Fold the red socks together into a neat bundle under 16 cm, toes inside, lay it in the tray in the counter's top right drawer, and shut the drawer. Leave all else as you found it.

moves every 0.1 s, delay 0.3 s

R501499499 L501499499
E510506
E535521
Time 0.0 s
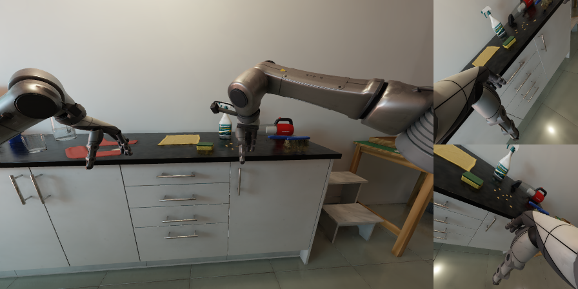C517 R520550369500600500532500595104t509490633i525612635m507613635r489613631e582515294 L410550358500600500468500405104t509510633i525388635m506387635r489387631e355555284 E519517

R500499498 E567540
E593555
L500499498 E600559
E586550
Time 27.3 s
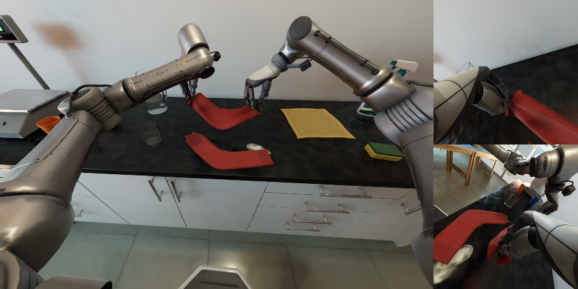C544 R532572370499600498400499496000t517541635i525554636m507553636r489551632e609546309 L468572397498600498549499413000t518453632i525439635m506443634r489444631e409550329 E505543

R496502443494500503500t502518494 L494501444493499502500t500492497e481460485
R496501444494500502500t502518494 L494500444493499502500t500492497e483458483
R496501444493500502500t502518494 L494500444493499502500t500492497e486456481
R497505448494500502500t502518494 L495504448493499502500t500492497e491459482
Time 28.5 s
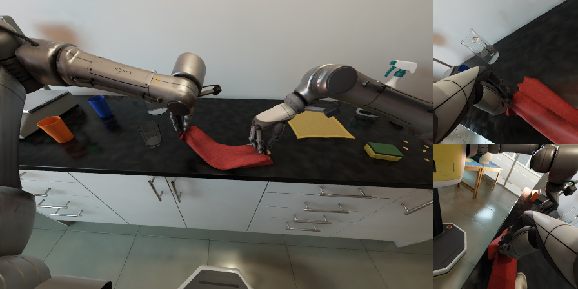C544 R533589331495599487400495497000t517541635i525555636m507554636r489551632e630555290 L467589359495599488551492415000t518453632i525439635m506443634r489444631e397520319 E505543

R508522518507500498500t502518494 L507522519507500497500t500492497
R507520515505500498500t502518494 L505521516506500497500t500492497
R505520508t502518493 L501521510t500492497
R503518502502500499500t502518493 L499518505t500492497
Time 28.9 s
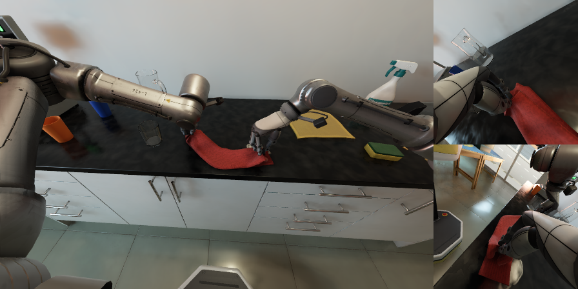C544 R537600340499600497400499496000t517541635i525555636m507554636r489551632e629560291 L470600368498600497551498414000t518453632i525439635m506443634r489444631e400529323 E505543

R502510499t502518494 L499510501t500492497
Rt502518494 L499503499501500500500t500492497
R500499499t502518494 Lt500492497
Rt502518494 Lt500492497
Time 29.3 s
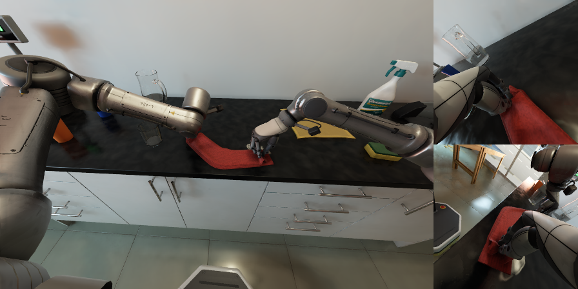C544 R539607343500600500400500496000t517541635i525554636m507553636r489551632e630564290 L471607371500600499551499414000t518453632i525439635m506443634r489444631e400535324 E505543

Rt502518494 Lt500492497
Rt502518494 Lt500492497
R499499499t502518494 Lt500492497
Rt502518494 Lt500492497
Rt502518494 Lt500492497
Rt502518494 Lt500492497
Rt502518494 Lt500492497
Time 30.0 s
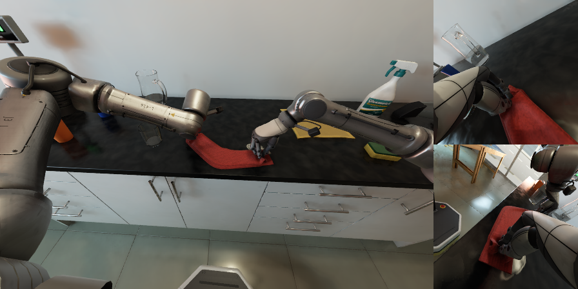C544 R539607343500600500400500496000t517541635i525554636m507554636r489551632e630564290 L471607371500600500551500414000t518453632i525439635m506443634r489444631e400535324 E505543

Rt502518494 Lt500492497
R499499500t501514495i498492497m499499498r500504500 Lt499499500i499502500m500494502r500494502
R499498500t499500498i500506500m500510500r500510500 L500497499t495524505i501479504m501473505r499474505
R499497499t498486499i500520501m500520501r500521501 Lt491550503i501455502m500457504r500451502
R500496499t497482499i501523500m500523500r500521500 L499496499t491554499i500451498m500456500r500450498
R500495499t497482500i500520499m500517500 L499496499t494537496
R500493499t499491500i500509499r500510499 L500495499m500484497
R499486498 L500488499e502491499
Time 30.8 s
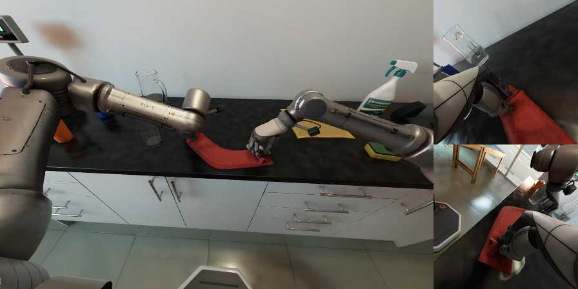C544 R539607343500600500400500496014t516536634i525565636m507567636r489565632e629563290 L471607371500600500551500414059t512484638i526409639m507410639r488410636e400534324 E505543

R499475498 L499478499
R495465501500502500500 L495467497
R487461505500503500500 L490459496500501500500
R479469507500507500500 L483460495500506500500
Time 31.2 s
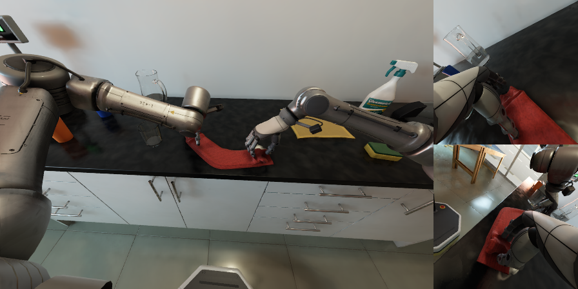C544 R539602343500600500400500496040t514522634i525579636m507579635r489578631e629560290 L471603371500600500551500414104t509510633i525388635m507388636r489387632e400531323 E505543

R475482509500513500500e488488514 L475467494500513500500
R471492510500518499500 L468473491500517500500
R468497512500519499500 L464474490500518500500e457489464
R466499513500519500500 L462475490500518500500
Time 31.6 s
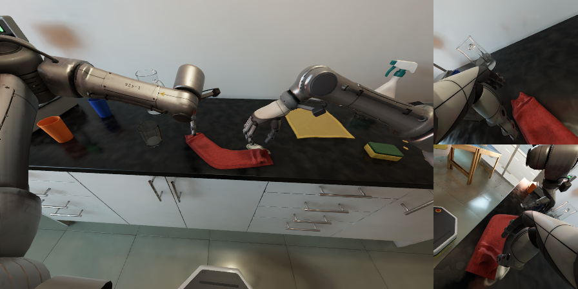C544 R533589346500600500400500504040t514522634i525579636m507579635r489579631e625554296 L465588370500600500546500411104t509510633i525388635m507388635r489387632e390523316 E505543

R465500514500519500500 L461476490500518500500
R464501514501519500500 L461479489499518500500
R464501514501519500500 L462481489499518500500
R465501514501519500500 L462484490500518500500
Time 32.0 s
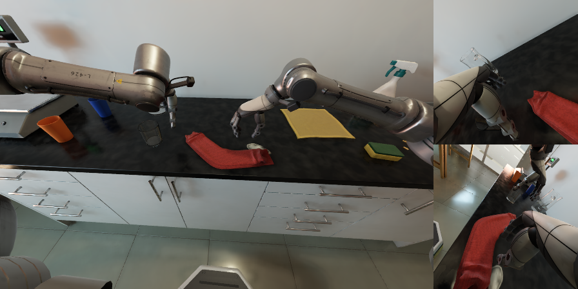C544 R520587351501600498405502531040t514522634i525579636m507579635r489579631e617552304 L451577366500600501521501402104t509510633i525388635m507388635r489387632e372519299 E505543

R467502513501519499500 L463486490500518500500
R468503513501519499500 L463490489500518500500
R469503512500519500500 L463493489500518500500
R467505513500515500500 L463496490500518500500
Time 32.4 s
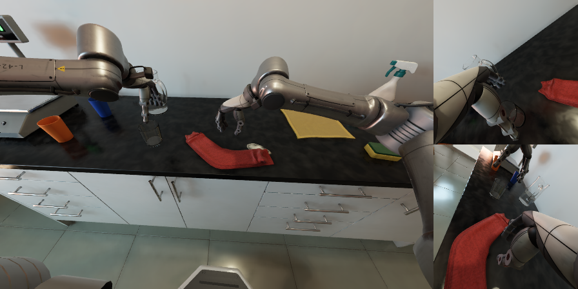C544 R505588357502600498417503556040t514522634i525579636m507579635r489579631e604552313 L435570362500600500494500400104t509510633i525388635m507388635r489387632e359519280 E505543

R462508516501509500500 L463497490500518500500
R457513518501504500500 L463498490500517500500
R456517518 L465499490500517500500
R461517516e458508510 L471499491500515501500
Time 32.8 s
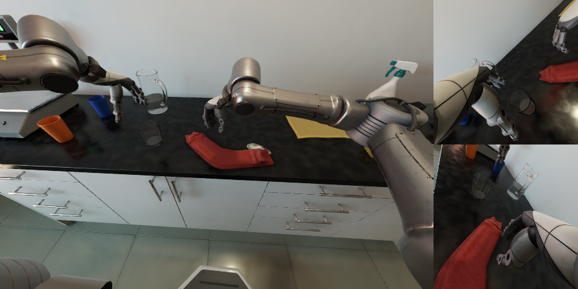C543 R491590363502600496433504574040t514522634i525579636m507579635r489579631e588554320 L419568358500600500467500405104t509510633i525388635m507388635r489387632e352521263 E505543

R470513512e468505506 L478499493500511501500
R483508507 L488499495499506501500
L496499497499503500500
hold
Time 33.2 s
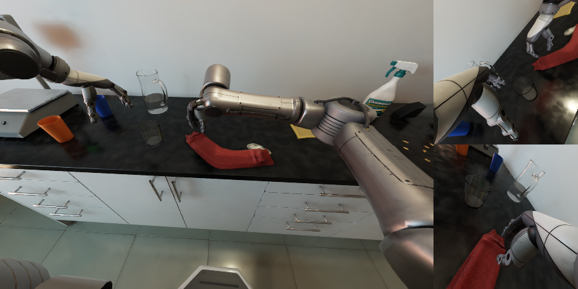C544 R474596371503600496435505575040t514522634i525579636m507579635r489579631e572556324 L405568354500600501447501415104t509510633i525388635m507388635r489387632e351521254 E505543

R501499499
hold
hold
hold
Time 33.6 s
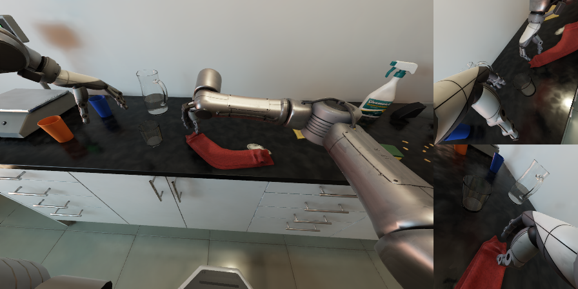C544 R470598372502600497435504575040t514522634i525579636m507579635r489579631e570557325 L402568354501600500443500418104t509510633i525388635m507388635r489387632e350521253 E505543

R502499499 L502498499
hold
R502499498
hold
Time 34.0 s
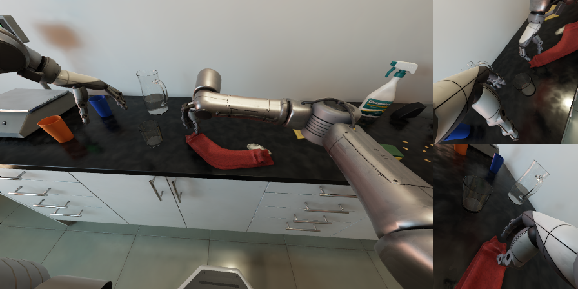C544 R470598372502600497434504575040t514522634i525579636m507579635r489579631e570557325 L402568354500600500443500418104t509510633i525388635m507388635r489387632e350521254 E505543

hold
R500507500
R500515500
R500519499
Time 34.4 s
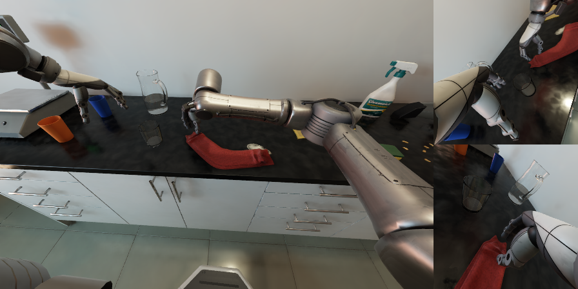C544 R471598372502600497434504575040t514522634i525579636m507579635r489579631e570557325 L403568354500600500443500418104t509510633i525388635m507388635r489387632e350521254 E505543

R500518499
R500516499
R500513499
R501508499
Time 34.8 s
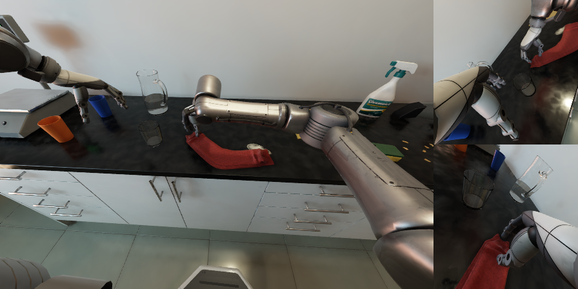C544 R470604372502600497434504575040t514522634i525579636m507579635r489579631e570562324 L403568354500600500443500418104t509510633i525388635m507388635r489387632e350521254 E505543

hold
hold
Rt500503500i500498500m500498500r500499500
Rt501506500i500495500m500495500r500495500
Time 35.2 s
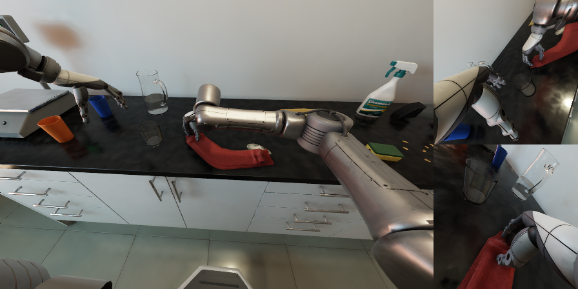C543 R470609373502600497434503575040t514522634i525579635m507579635r489579631e570564324 L403568354500600500443500418104t509510633i525388635m507388635r489387632e350521254 E505543

Rm500495500
Rt501505500i500495500m500495500r500495500
Rt501505500i500495500m500494500r500495500
Ri500495500r500495500
Rt501504500i500495500m500494500r500495500
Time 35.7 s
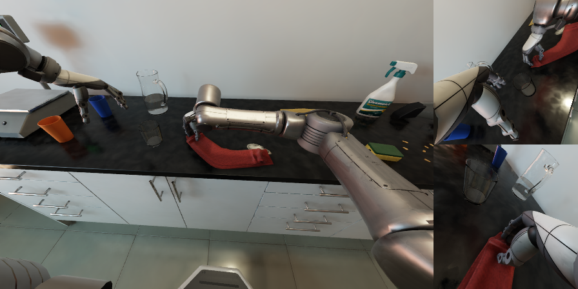C543 R470609373502600497434503575032t515527634i525575635m507575636r489575631e570564324 L402568354500600500443500418104t509510633i525388635m507388635r489387632e350521254 E505543

Rt501504500i500495500m500494500r500495500
Rt501505500i500495500m500494500r500495500
Rt501505500i500495500m500494500r500495500
Rt501505500i500495500m500494500r500495500
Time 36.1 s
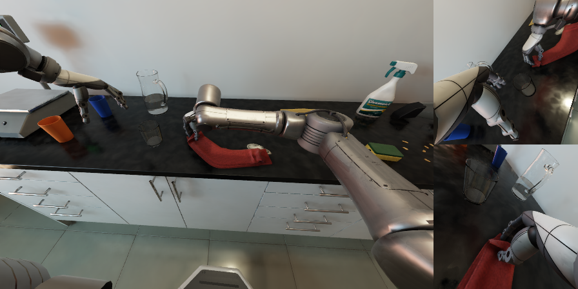C543 R470609373502600497434503575022t515530634i525569635m507568636r489569631e570564324 L402568354500600500443500418104t509510633i525388635m507388635r489387632e350521254 E505543

Rt501505500i500495500m500494500r500495500
Rt501506500i500495500m500494500r500495500
Rt501506500i500494500m500494500r500495500
Rt501507500i500494500m500493500r500495500
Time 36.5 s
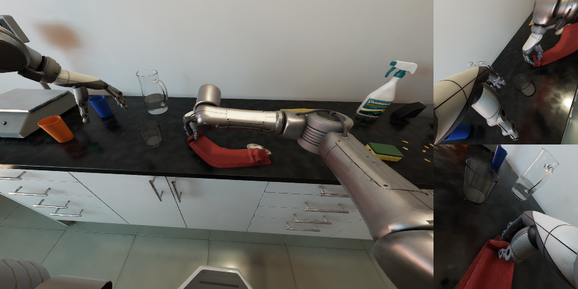C543 R470609373502600497434503575011t516535635i525563636m507561636r489563631e570564324 L402568354500600500443500418104t509510633i525388635m507388635r489387632e350521254 E505543

Rt501508499i500494500m500493499r500495500
Rt501503499i499493499r500495500
Rt501509498i499496499r500495500
Rt502515496i498494498m499494497
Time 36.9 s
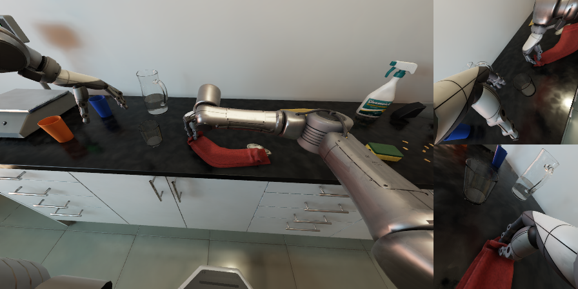C543 R470609373502600497434503575003t516537636i525558636m507556637r489557631e570564324 L402568354500600500443500418104t509510633i525388635m507388635r489387632e350521254 E505543

Rt503521494i498492497m499492496
R502500498t503522493i498491496
R505490494502498502500t503522493
R509477489504496504500t503522493
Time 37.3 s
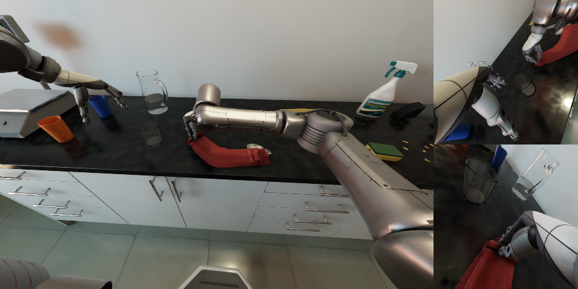C543 R470609373502600497434504575001t516537636i525555636m507555637r489551632e570564324 L402568354500600500443500418104t509510633i525388635m507388635r489387632e350521254 E505543

R516465481506494506500t503522493
R521460475507492507500t503522493e538488492
R522466472507488507500t503521493e541491489
R521474473505485508500t503521493e539498487
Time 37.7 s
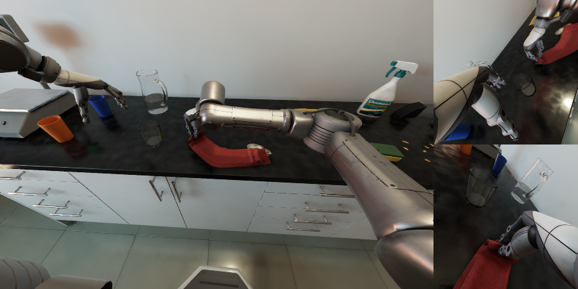C544 R473601369497600503431496572001t516538636i525555636m508556638r489551632e578563323 L403568354501600500443500418104t509510633i525388635m507388635r489387632e351521253 E505543

R522481473504483508500t503521493
R525484472505482508500t503521493
R528488472505482508500t503521493
R530491474504483508500t503521493
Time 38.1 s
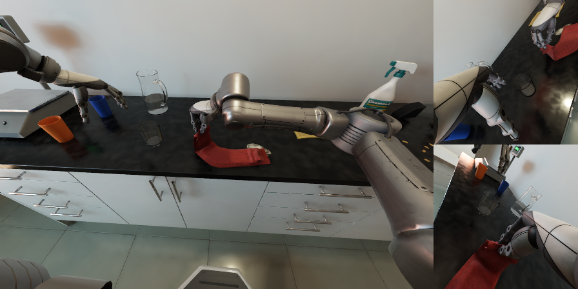C543 R481589358485598510419482556001t516538636i525555636m508556638r489551631e595561317 L402568354501600500443500418104t509510633i525388635m507388635r489387632e350521254 E505543

R532496479502482508500t503521493
R533501483501481507500t503521493
R535506488500481507500t503521493
R537508491500482507500t503521493
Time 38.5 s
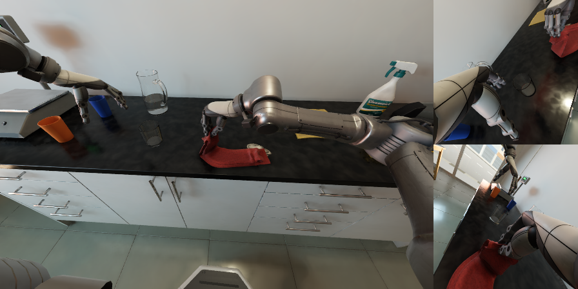C543 R493585348471595511411469532000t516539636i525555636m508556638r489551631e613561307 L402568354501600500443500418104t509510633i525388635m507388635r489387632e350521254 E505543

R537511493500482507500t503521493
R536512494500482506500t503521493
R532512496500483506500t503521493
R527512497500485505500t503521493
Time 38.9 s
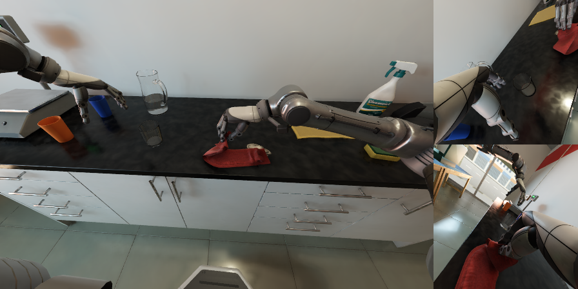C543 R507589344460591503409460508000t516539636i525555636m508556638r489551631e625563297 L402568354501600500443500418104t509510633i525388635m507388635r489387632e350521254 E505543

R525516498500490504500t503521493
R524519498499496503500t503521493
R523521499499499502500t503521493
R519521500499500502500t503521493
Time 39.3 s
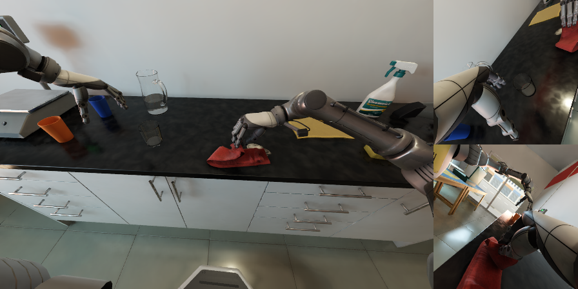C544 R519594342453588495413453489000t516539636i525555636m508556638r489551631e627573291 L402568354500600500443500418104t509510633i525388635m507388635r489387632e350521254 E505543

R511513500t502521493
R504505500t502521493
Rt502521493
Rt502521493
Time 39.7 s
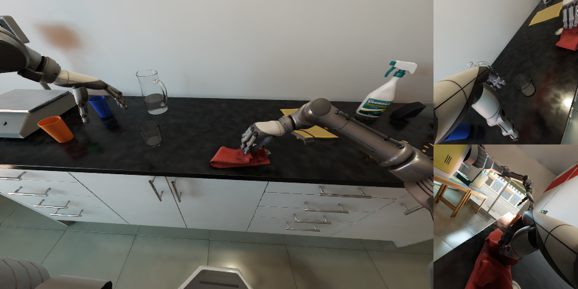C543 R526602342450586494414450490000t516539636i525555636m508556638r489551631e629579286 L402568354500600500443500418104t509510633i525388635m507388635r489387632e350521254 E505543

Rt502521493
Rt502521493
Rt502520493
Rt502515495i498496498m498496496r500504500
Rt500502498i499507500m499507498r500513501
Rt499493499i500515500m499514498r500517500
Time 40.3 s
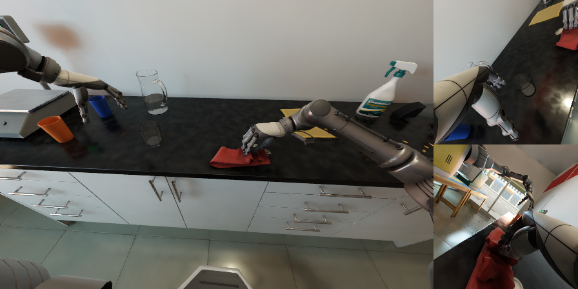C543 R526603342450587494414450490000t516539636i525555636m508556638r489551631e630579286 L402568354500600500443500418104t509510633i525388635m507388635r489387632e350521254 E505543

Rt498490499i500515500m500514499r500512500
Rt498489499i500512499m500511499r500510499
Rt499495500i500504500m500504500
hold
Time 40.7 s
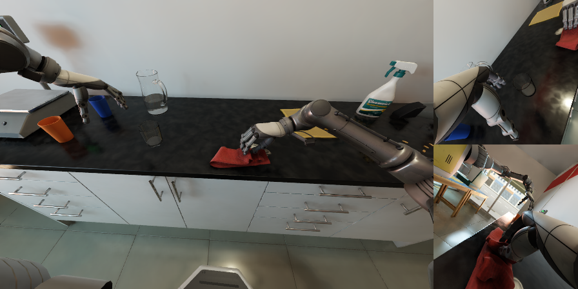C543 R526603342450587494414450490016t516535634i525567636m507567635r489566632e630579286 L402568354500600500443500418104t509510633i525388635m507388635r489387632e350521254 E505543

R502499499
R511497500501500496500t500501500e503490500
R521495502501500492500e507480499
R528491502502500488500
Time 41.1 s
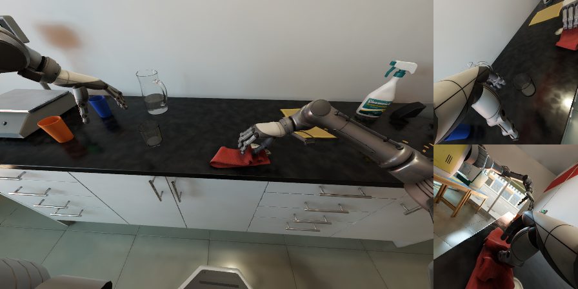C543 R526603342450587494414450490026t515529634i525572636m507572635r489572631e630579286 L402568354500600500443500418104t509510633i525388635m507388635r489387632e350521254 E505543

R530488502502500485500
R518474501502500484500
R502461499502500484500
R482465497501504485500
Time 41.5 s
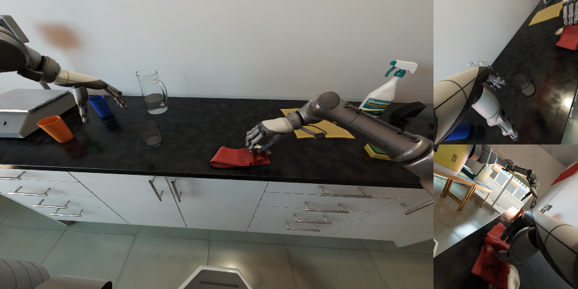C543 R537600344465594496407465489025t515530634i525571636m507571635r489572631e633569285 L402567354500600500443500418104t509510633i525388635m507388635r489387632e350521254 E505543

R469479497500509488500
R460493496499513490500
R456502496499515492500e479485523
R454507495499516492500e473488527
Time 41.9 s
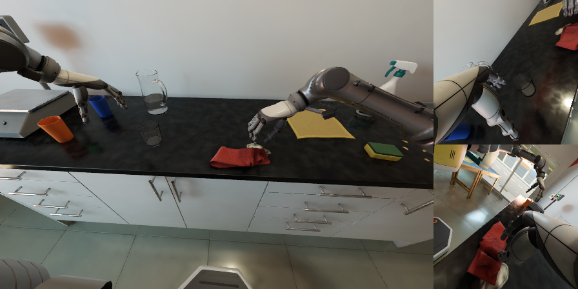C543 R533587344486599498401485494025t515530634i525571636m507571635r489572631e629555292 L402567354500600500443500418104t509510633i525388635m507388635r489387632e350521254 E505543

R452508495500516492500
R452509495500516493500
R455509496500515493500
R464507496500512494500
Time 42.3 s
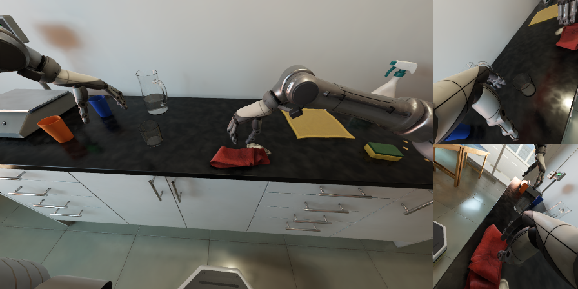C543 R514590342499600498401499517025t515530634i525571636m507571635r489572631e618550303 L402568354500600500443500418104t509510633i525388635m507388635r489387632e350521254 E505543

R474505497500509496500
R486503497
hold
hold
